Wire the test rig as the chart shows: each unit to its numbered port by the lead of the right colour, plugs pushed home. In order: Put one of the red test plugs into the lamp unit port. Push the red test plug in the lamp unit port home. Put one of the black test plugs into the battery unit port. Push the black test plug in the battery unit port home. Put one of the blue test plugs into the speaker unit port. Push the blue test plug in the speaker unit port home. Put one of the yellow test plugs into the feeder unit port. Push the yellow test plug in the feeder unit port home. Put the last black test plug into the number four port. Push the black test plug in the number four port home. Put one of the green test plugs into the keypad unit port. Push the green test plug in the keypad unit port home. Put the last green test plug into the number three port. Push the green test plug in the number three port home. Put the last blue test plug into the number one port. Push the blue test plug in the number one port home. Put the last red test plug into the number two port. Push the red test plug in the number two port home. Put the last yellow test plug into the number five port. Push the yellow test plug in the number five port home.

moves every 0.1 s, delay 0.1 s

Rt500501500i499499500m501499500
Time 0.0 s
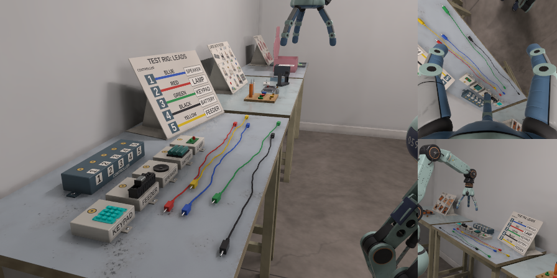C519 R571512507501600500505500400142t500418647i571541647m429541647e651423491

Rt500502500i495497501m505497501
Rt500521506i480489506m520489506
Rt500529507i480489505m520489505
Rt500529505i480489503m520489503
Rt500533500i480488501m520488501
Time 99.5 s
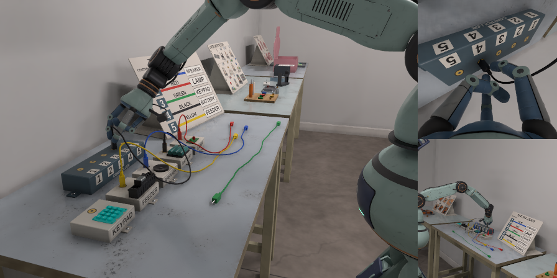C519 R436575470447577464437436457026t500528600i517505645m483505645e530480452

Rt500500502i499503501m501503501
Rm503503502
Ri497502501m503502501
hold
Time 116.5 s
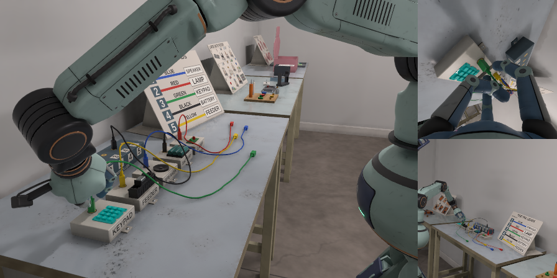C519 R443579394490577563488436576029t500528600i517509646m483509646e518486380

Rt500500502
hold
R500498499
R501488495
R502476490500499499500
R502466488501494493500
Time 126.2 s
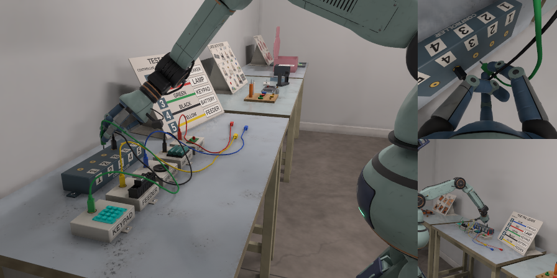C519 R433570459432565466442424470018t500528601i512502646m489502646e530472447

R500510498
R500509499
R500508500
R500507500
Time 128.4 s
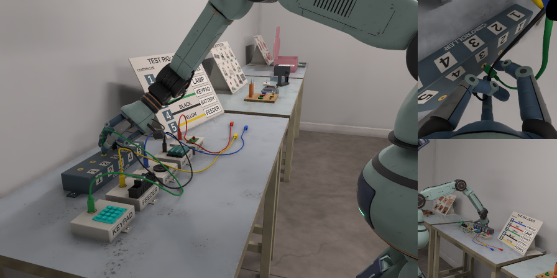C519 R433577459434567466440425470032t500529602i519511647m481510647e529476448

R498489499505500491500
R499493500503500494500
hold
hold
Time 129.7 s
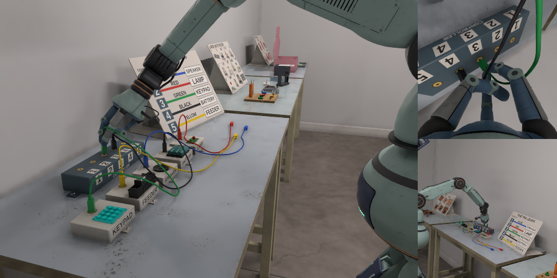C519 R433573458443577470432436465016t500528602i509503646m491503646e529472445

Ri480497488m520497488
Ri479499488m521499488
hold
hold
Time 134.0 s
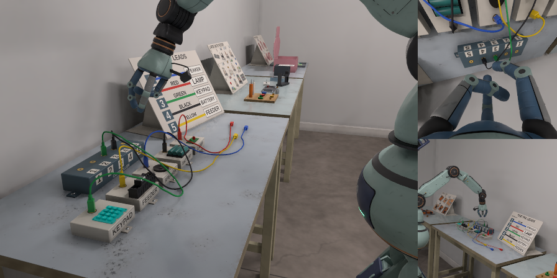C519 R459552467465593487428464441029t500529602i517509646m483510647e544448438

R551501517512494489500
R549502520512494489500
R547504523512493489500
R544505528512493489500
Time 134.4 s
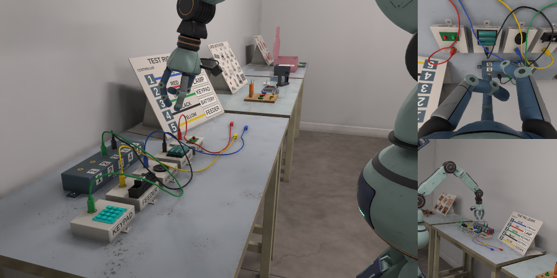C519 R481552474480598500430486430029t500529602i517509646m483510647e552440436

R541507533513494488500
R537509537513494488500
R534510540513494489500
R531511542512494489500
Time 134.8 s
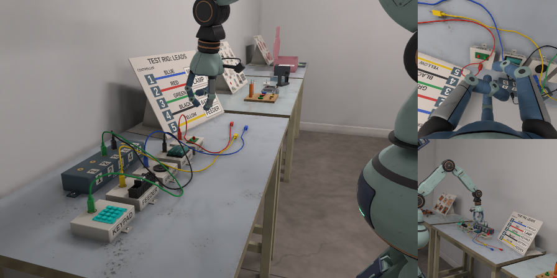C519 R499555488494598516437509423029t500529602i517509646m483510647e556438438

R530511543512494489500
R529511545513494490500
R528512544513494490500
R528515543512494490500
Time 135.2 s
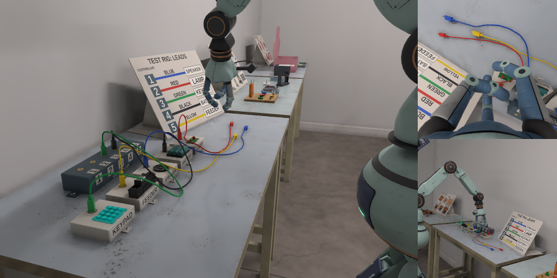C519 R513559507507594533448531421029t500529602i517509646m483510647e555441443

R527518541512494490500
R524521537512494490500
R521525533512494491500
R519529529511494492500
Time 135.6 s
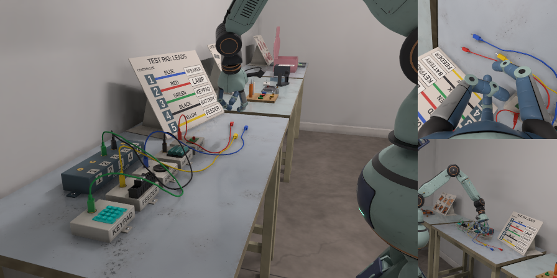C519 R525566524516586549461551423029t500529602i517509646m483510647e553447451

R517530526510495492500
R514528522509496493500
R511523517507496495500
R507513510505497497500
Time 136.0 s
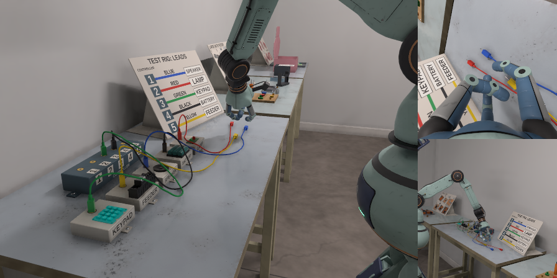C519 R532578536521576561473565429029t500529602i517509646m483510647e549458460

hold
R500501500
hold
hold
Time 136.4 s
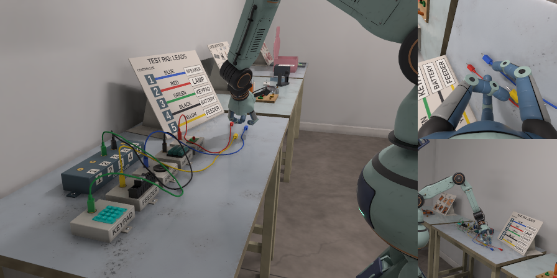C519 R534581539522573565476568431029t500529602i517509646m483510647e548462462

hold
R503503509
R505507517500499500500
R505509519499498500500
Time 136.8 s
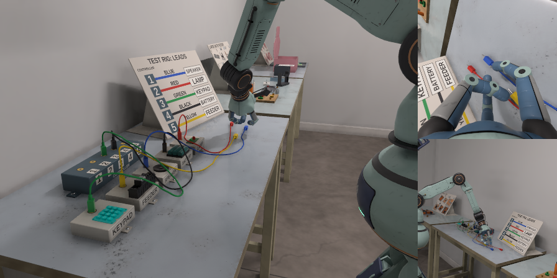C519 R535582541522573565477568431029t500529602i517509646m483510647e548462463

R504509517
R503510511500499500500
R501509506
R501510502
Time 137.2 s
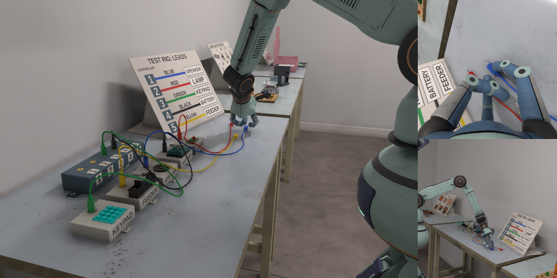C519 R536586547521573565478568430029t500529602i517509646m483510647e549467467

R500509501
hold
R500502500
hold
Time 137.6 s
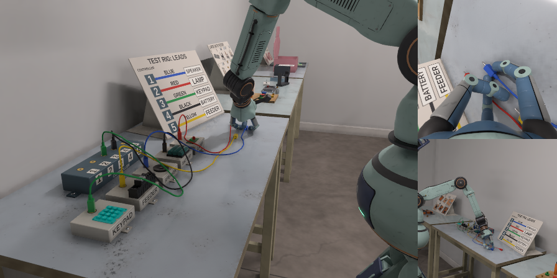C519 R536589548520573565478568430029t500529602i517509646m483510647e549470469

hold
Ri492496501m508495500
Ri488493497m512493496
Ri487493495m513492495
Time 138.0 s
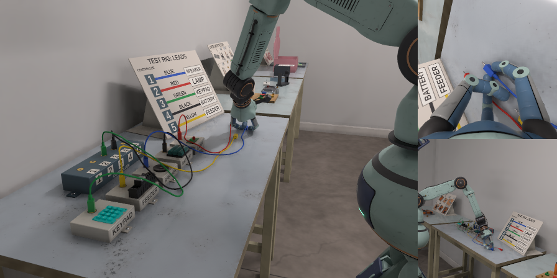C519 R536589548520573565478568430024t500529602i513508647m487508647e549470469

Ri484492491m515492492
Ri484494491m516494492
Ri484496492m516497492
Rm515499493
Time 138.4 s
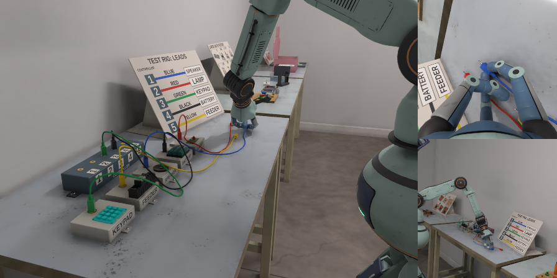C519 R536589548520573565478568430018t500529602i512501646m489501645e549470469

Rt500499498
Rt500499499i484498493
hold
hold
R498487497
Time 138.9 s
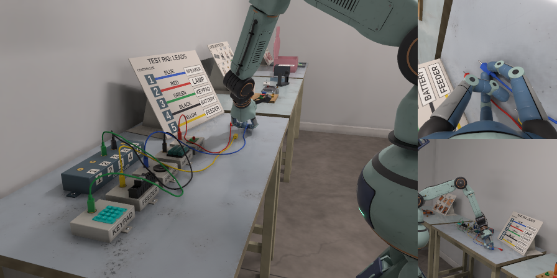C519 R536589548520573565478568430018t500528601i511501646m489501645e549470469

R496475491498501501500
R489475475494502504500
R482483461491504507500
R478486454489505508500
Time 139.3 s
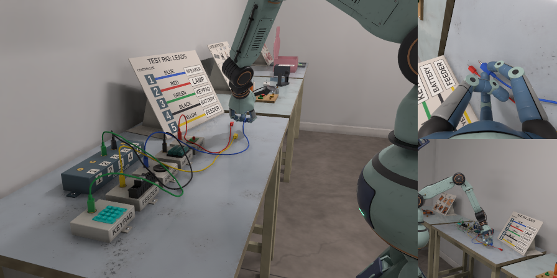C519 R533580540518578560474563427018t500528601i511501646m489501645e550462464

R478486453488504508500
R478486452488504508500
R477487452488505508500
R477487451488505508500
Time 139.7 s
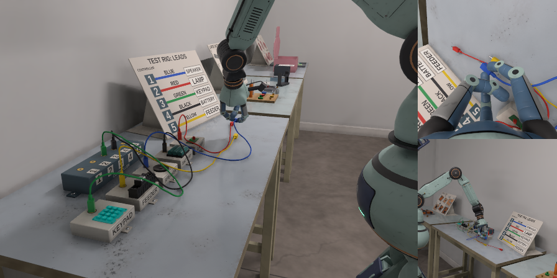C519 R523575519512588546462547420018t500528601i511501646m489501645e550451454

R478487451488504508500
R479487452487504508500
R478487452487505508500
R478487452488505508500
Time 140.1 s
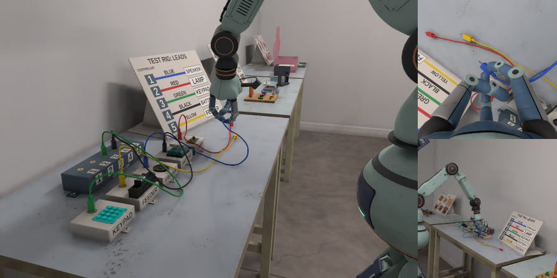C519 R513569498503595530452528417018t500528601i511501646m489501645e552444444

R478487452488504509500
R478487452487504509500
R478486452487505508500
R478487452488505508500
